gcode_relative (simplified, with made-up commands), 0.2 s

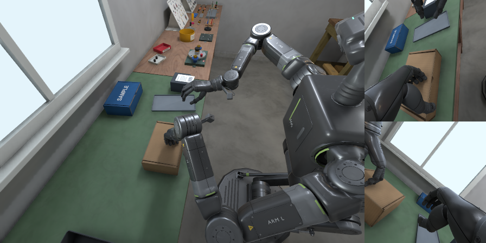R 522 -138 951, 56 19 -81, 77 26 59, 32, tips 15 23 124, 21 70 125, 4 70 125, -13 71 122, -28 72 109. L 499 98 892, -11 16 -98, -70 69 20, 66, tips 15 -5 125, 21 -85 126, 4 -88 125, -13 -88 122, -27 -90 109. Base. Camera 389 470 1489, 17 -64 -74, -97 -26 0

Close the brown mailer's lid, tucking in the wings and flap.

T1 G91 G1 X0.7 Y0.1 Z-0.4 A0.0 B0.0 C0.0 S31.4
T2 G91 G1 X1.4 Y2.1 Z19.9 A0.0 B0.0 C0.0 S59.7
T2 M100 (thumb) -0.1 -3.9 0.0
T2 M100 (index) 0.9 11.7 0.3
T2 M100 (middle) 0.0 6.1 -0.4
T2 M100 (ring) 0.0 6.0 0.1
T2 M100 (little) -0.1 5.0 0.0
